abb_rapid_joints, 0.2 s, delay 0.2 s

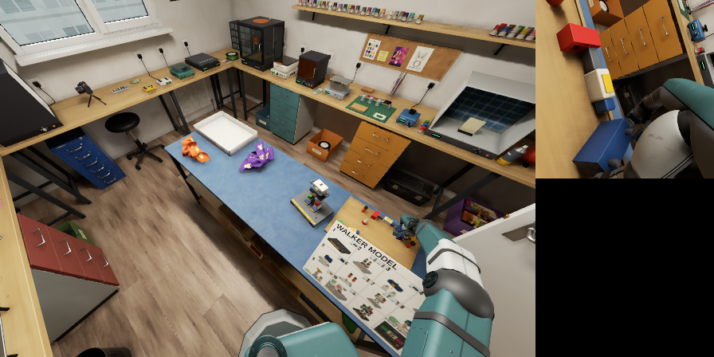R joints -35 79 50 14 -31, 674 428 847, 23 -22 -95, 51 86 -7, 40, tips 15 8 125, 15 81 125, 6 44 72. Torso joints 743. Base. Head 77 52. Camera -43 247 1688, 14 60 -79, 98 -22 0
MoveAbsJ [-35.2,79.2,50.1,14.0,-30.7], vmax, fine, tool0;
g_MoveTo 39.6;
Set_thumb [15.4,7.7,124.5];
Set_index [15.0,81.1,125.3];
Set_middle [6.1,43.6,72.3];
Set_torso [743.1];
Set_base [0.0,0.0,0.0];
Set_head [77.3,51.9];

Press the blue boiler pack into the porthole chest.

MoveAbsJ [-36.3,76.0,61.5,-2.4,-50.6], vmax, fine, tool0;
g_MoveTo 37.1;
Set_thumb [14.5,9.7,124.5];
Set_index [15.2,79.8,125.3];
Set_middle [6.1,43.6,72.7];
Set_base [0.1,0.0,0.0];
